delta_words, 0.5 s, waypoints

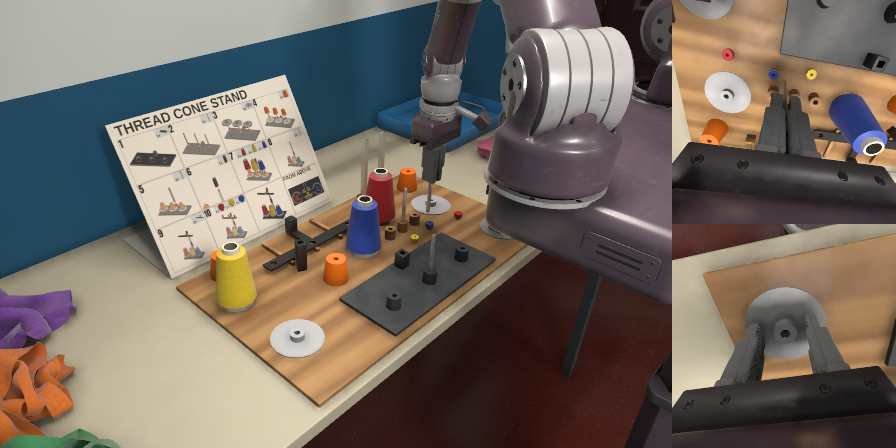R 352 628 1020, 0 100 0, -70 0 -71, 46. L 189 510 1001, 0 100 0, -71 0 -70, 6. Base. Camera 656, 0 53 85, 100 0 0

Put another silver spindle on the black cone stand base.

R right 0 cw 1 L right 48 down 1 near 98 tipaway 0 close 6 B500500500
